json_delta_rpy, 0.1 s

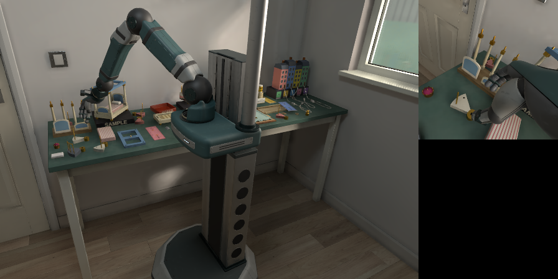R 427 -501 920, 35 5 -94, 15 -99 0, 56, tips 15 11 124, 21 82 125, 4 82 125. Base. Camera 548 944 1479, -45 -77 -45, -87 49 3

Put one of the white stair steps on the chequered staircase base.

{"arm": {"position": {"x": 0.2, "y": 1.0, "z": -11.4}}}
